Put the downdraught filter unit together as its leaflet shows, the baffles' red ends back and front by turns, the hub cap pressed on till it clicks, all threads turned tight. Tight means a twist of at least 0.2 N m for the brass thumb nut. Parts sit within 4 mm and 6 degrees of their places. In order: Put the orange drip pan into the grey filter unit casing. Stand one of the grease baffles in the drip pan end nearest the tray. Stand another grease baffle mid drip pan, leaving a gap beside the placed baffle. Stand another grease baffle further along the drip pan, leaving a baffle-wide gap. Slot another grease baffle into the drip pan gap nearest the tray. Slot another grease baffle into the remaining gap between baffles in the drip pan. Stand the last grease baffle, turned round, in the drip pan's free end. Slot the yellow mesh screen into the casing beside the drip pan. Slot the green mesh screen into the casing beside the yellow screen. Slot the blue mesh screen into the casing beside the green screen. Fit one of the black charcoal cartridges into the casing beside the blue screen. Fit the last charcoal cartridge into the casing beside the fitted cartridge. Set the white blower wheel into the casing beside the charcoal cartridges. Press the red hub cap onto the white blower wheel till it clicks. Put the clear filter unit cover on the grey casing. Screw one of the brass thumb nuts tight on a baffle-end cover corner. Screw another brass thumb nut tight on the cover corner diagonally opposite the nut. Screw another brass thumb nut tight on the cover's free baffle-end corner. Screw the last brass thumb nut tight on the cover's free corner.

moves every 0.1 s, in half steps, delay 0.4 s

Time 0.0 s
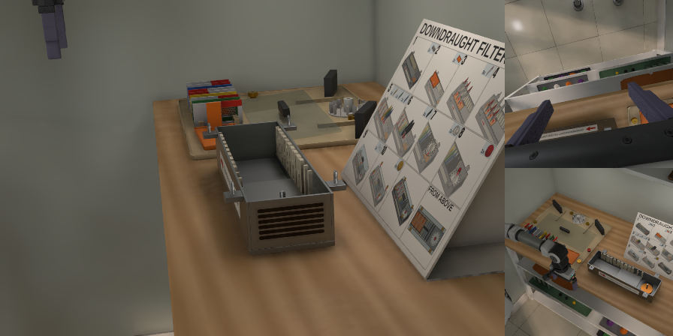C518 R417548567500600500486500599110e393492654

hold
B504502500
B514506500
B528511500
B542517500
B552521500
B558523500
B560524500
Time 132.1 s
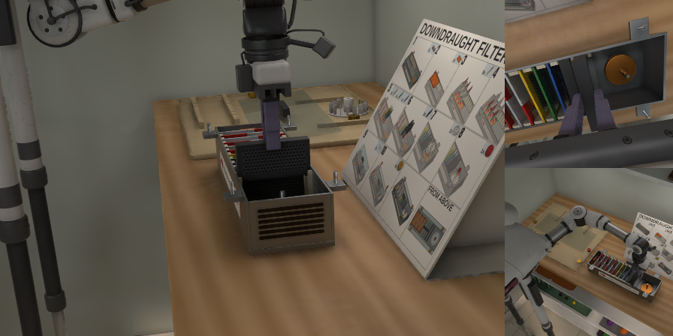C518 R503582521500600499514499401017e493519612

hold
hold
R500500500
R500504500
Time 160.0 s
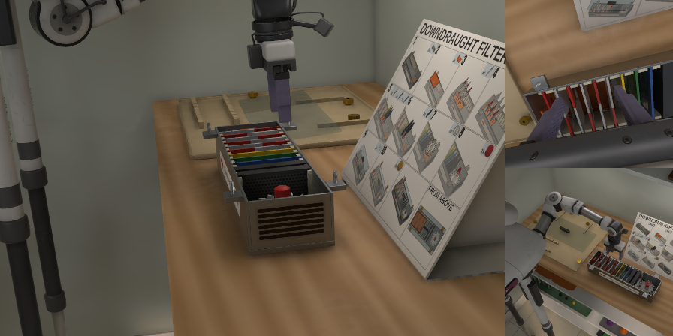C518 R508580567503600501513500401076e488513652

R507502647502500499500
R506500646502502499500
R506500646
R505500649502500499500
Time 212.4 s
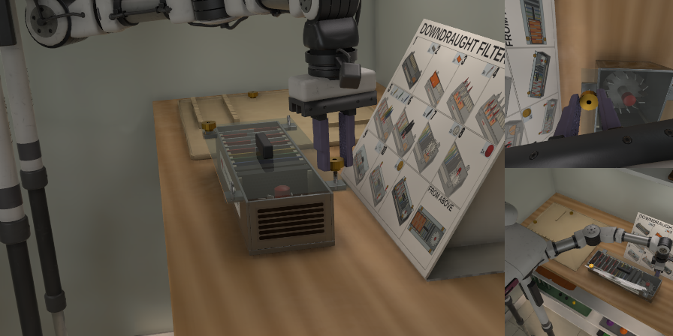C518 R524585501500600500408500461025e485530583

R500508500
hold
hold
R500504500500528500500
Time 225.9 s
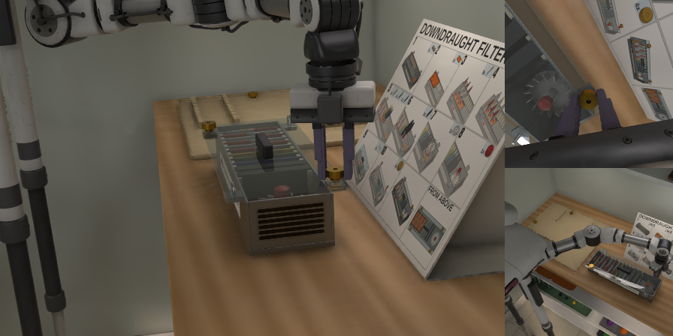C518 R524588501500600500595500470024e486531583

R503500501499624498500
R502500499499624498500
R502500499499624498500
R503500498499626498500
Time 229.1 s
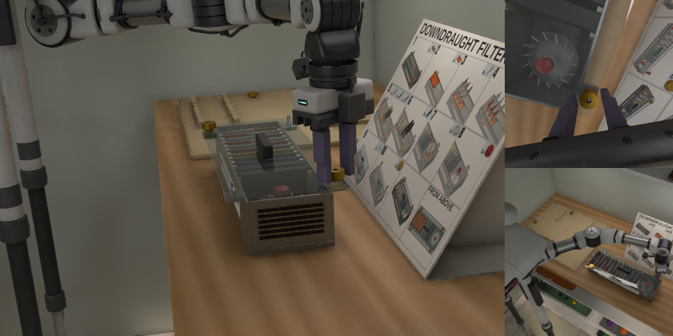C518 R524588501500600500576500565034e486533583

R500500500498376501500
R500500500500376500500
R500498500500376500500
R500498500500374500500
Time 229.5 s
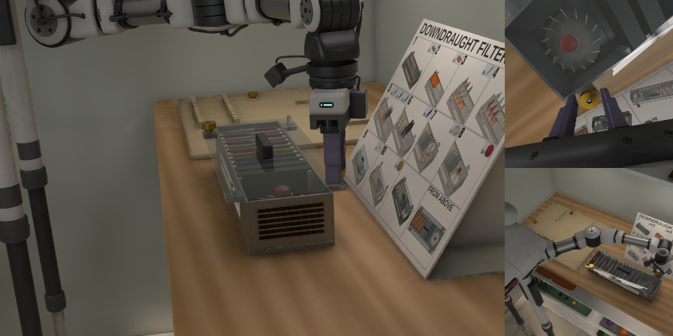C518 R524588501500600500516500599034e485533583

R501500502498374501500
R500500500498376501500
R500500500498376501500
R500500500500376500500
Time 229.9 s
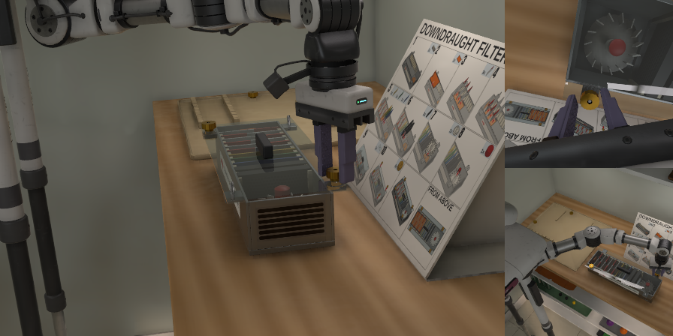C518 R524588501500600500435500576034e485532583

R500500500500376500500
R500500500500376500500
R500500500498374501500
R500500500498374501500
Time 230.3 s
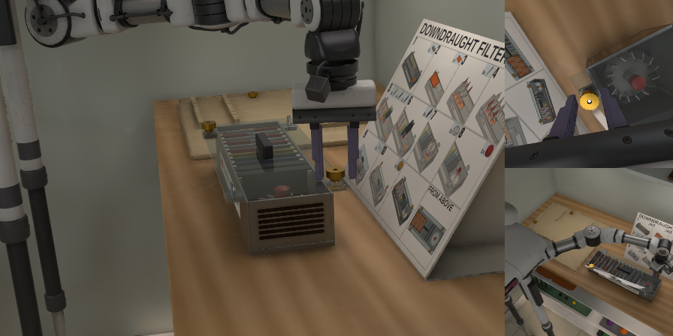C518 R524588501500600500400500500034e485532583

R500500500500376500500e499504503
R500500500500376500500
R499502498500376500500
R500500500500376500500
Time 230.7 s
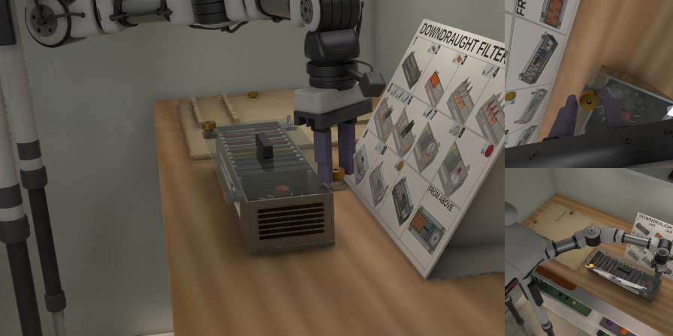C518 R524588501500600500435500424034e485531583

R500500500498376501500
R500500500498374501500
R500500500498374501500
R497500499500378500500
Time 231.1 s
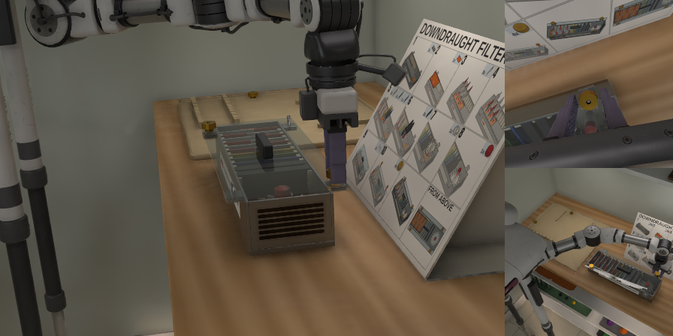C518 R524588501500600500516500401034e485532583

R500500500500396500500
R500500500501420502466
R501500502501454502500
R500500500500482500500
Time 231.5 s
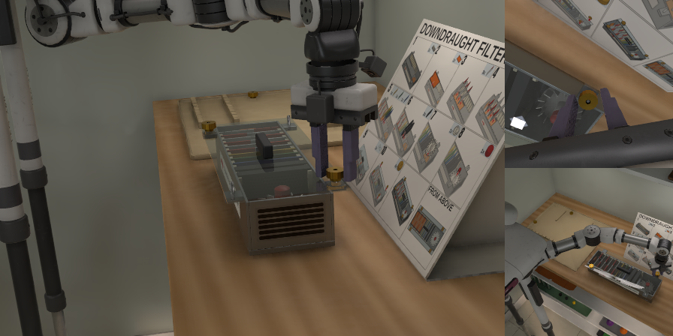C518 R524588501500600499585500448034e486531583

hold
hold
hold
hold
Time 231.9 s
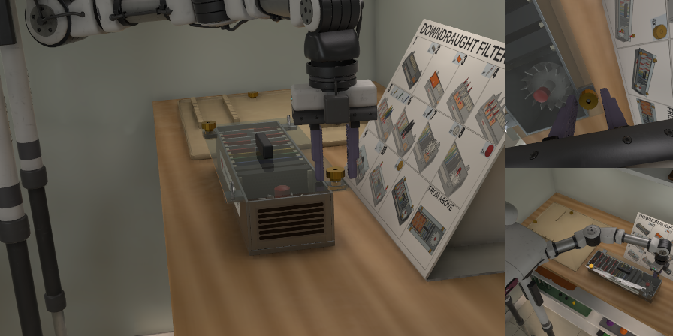C518 R524588501500600500600500503034e485531583

hold
R501500502500528500500
R501500502500558500500
R501500502500592500500
R500500500500614500500
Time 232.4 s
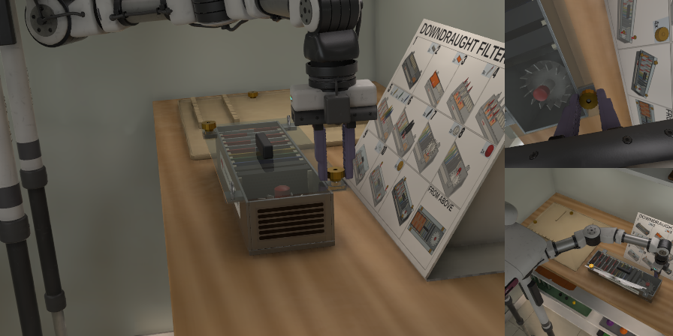C518 R524588501500600500600500504024e485530583

R501500502502626499500
R503500501502628499500
R503500501502630499500
R503500501500630500500
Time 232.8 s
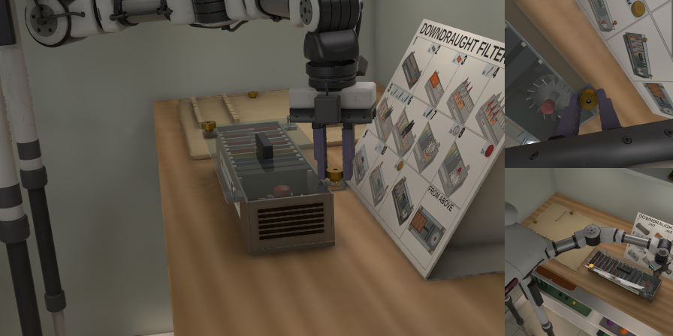C518 R524588501500600500591500460024e485531583

R502500499499630498500
R502498499499628498500
R503498498499628498500
R503498498499630498500
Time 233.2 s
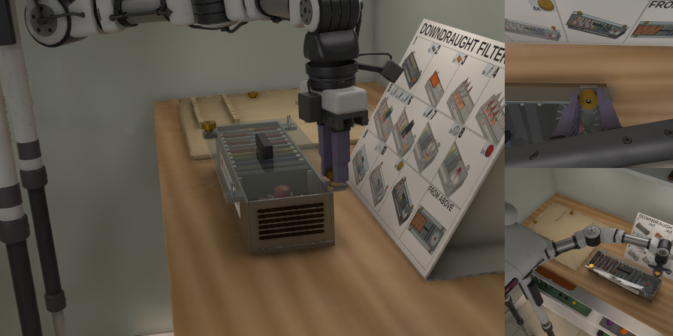C518 R524588501500600500526500403024e485531583

R503498498499630498500
R503498498499630498500
R502498496499628498500
R501498497499630498500
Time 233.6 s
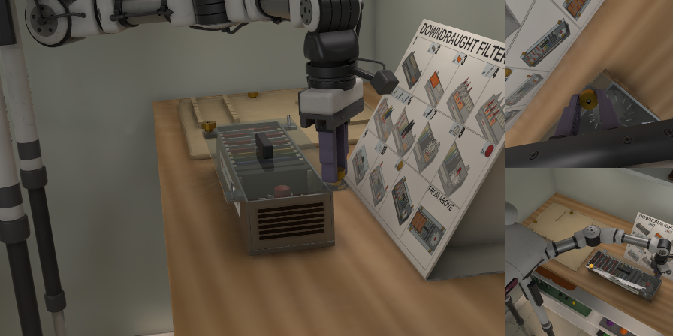C518 R524588501499600500441500419024e486532583

R501498497499630498500
R501498497499630498500
R501498497499628498500
R501498497499626498500
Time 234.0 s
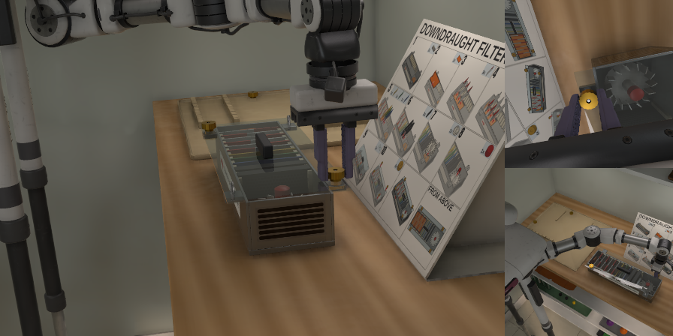C518 R524588501499600500400499495024e486532583

R499498498499608498500
R499498498499586498500
R499498498499562498500
R499498498500548500500
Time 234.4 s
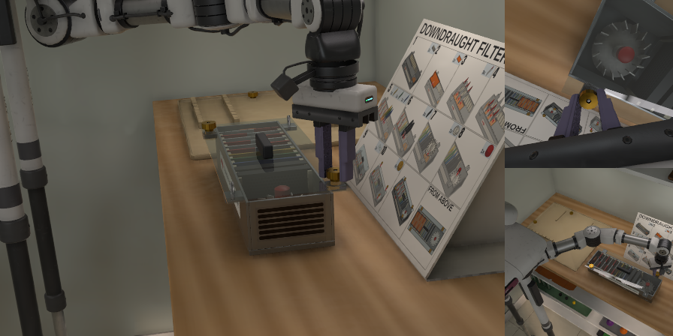C518 R524588501499600500434500575024e486532583

R499498498500534500500
R499498498500526500500
R499498498500522500500
R499498498500522500500
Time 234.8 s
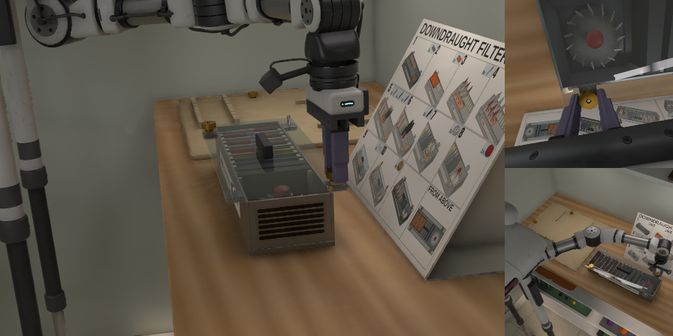C518 R524588501500600500483500599024e486533583

R499498498500522500500
R499498498500522500500
R499498498500522500500
R499498498500522500500
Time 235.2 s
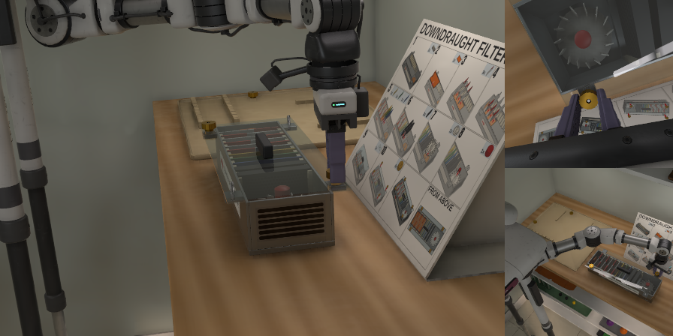C518 R524588501500600500502500600024e486533583

R499498498500518500500
R499498498500512500500
R499498498500508500500
R499498498500508500500
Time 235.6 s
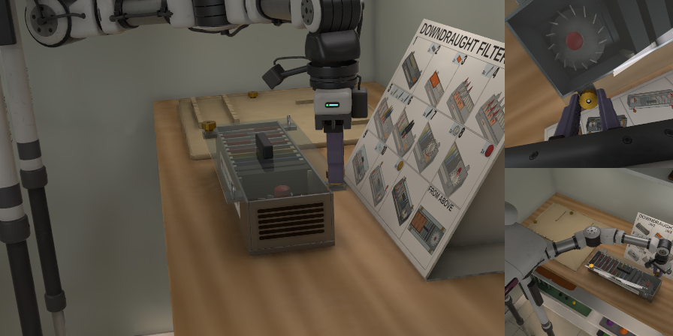C518 R524588501500600500517500599024e486533583

R499498498500508500500
R499498498499508498500
R499498498499508498500
R499498498500510500500
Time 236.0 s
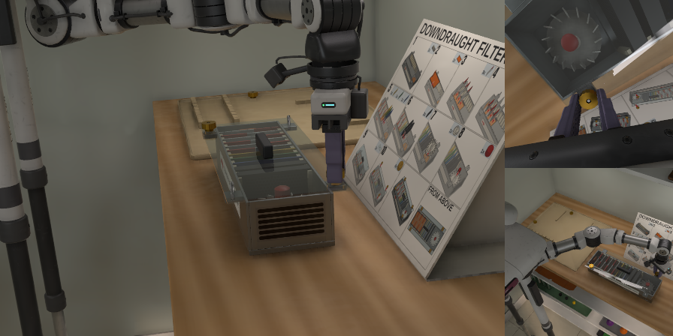C518 R524588501500600500524500597024e485533583

R497498499500510500500
R497498499500510500500
R500500500500498500500
hold
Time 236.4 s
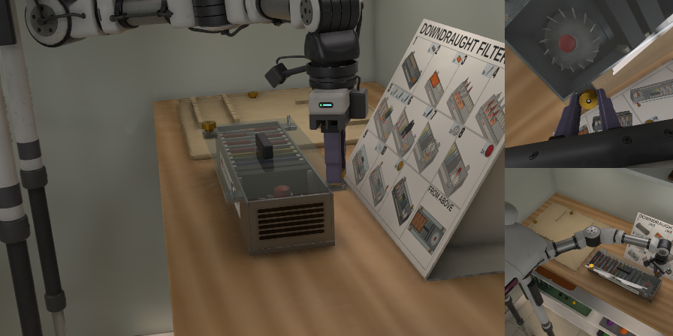C518 R524588501500600500528500596024e486533583

hold
hold
hold
R500500500500500500512
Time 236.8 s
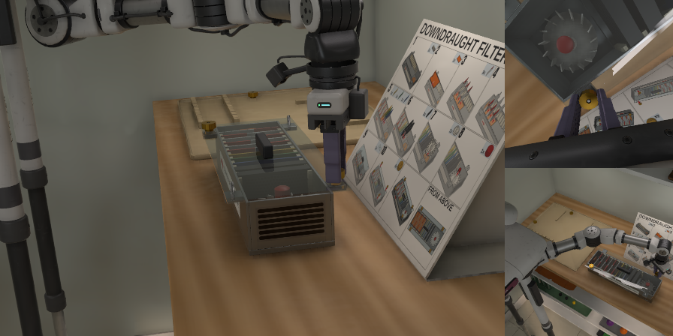C518 R524588501500600500530500595025e486533583

hold
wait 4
R500498500
R500486500
R500470500
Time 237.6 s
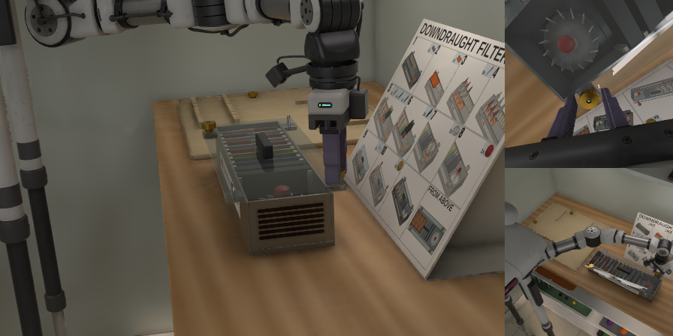C518 R524588501500600500530500595036e486533583

R500458504
R500454512
R502464538
R503474568500496500504
R506486604500490500500
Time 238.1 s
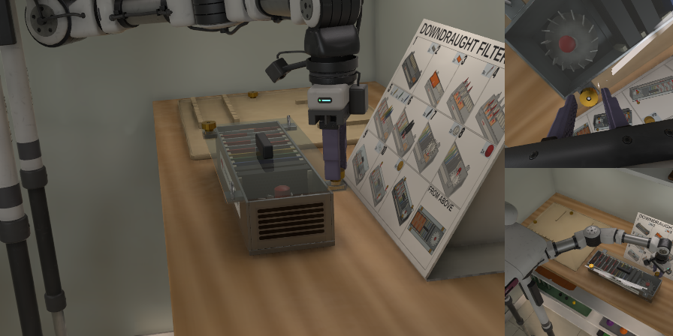C518 R524586501500600500530500595037e485531583

R505492625501484502500
R506496639501480502500
R506498641501478502500
R505500644501478502500
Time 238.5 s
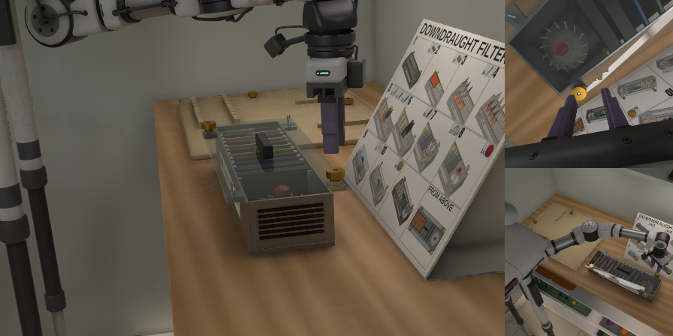C518 R524578508501600500529500596037e489527591

R505500644501478502500
R508500645501478502500
R508500645500478500500
R510502645500478500500
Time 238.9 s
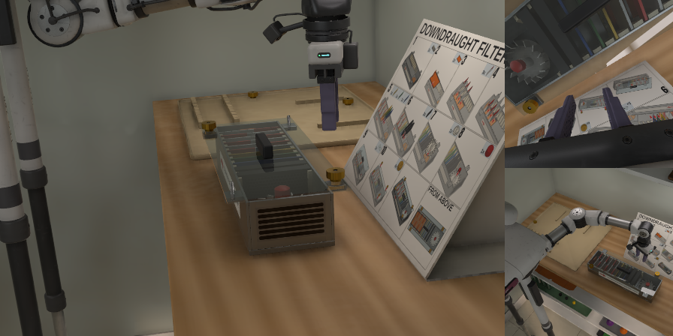C518 R526577534501600500517500599041e495526619

R512500644501478502500
R514500643501478502500
R516500642501478502500
R518502643501478502500
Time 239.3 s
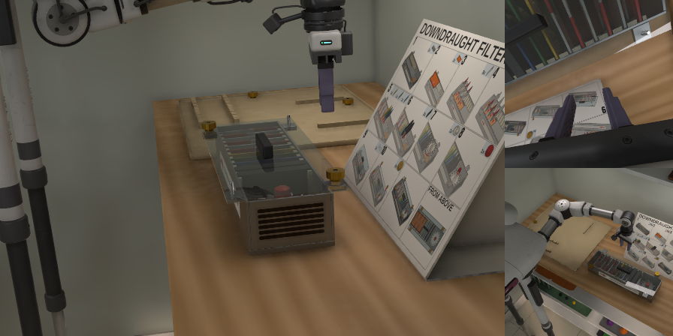C518 R527577562501600500502500600041e492525646

R520500642501480502500e446510584
R522500641500480500500
R523500640500478500500
R526500641500478500500
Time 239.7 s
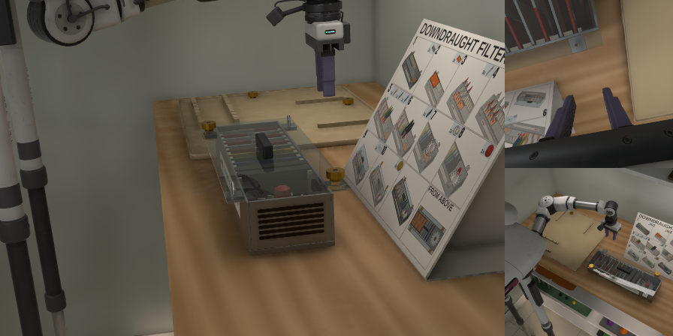C518 R530577591500600500487500599041e483525669

R526500641501478502500
R528500640501478502500
R532500639502478499500
R534500638502480499500
